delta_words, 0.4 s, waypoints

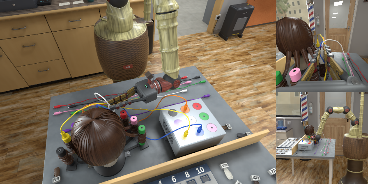R -112 509 402, -90 3 -44, -44 -1 90, 12. Base. Camera 674, -2 74 68, 100 2 0

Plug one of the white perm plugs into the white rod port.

R right 1 up 1 away 1 tipaway 0 open 10 B500500500
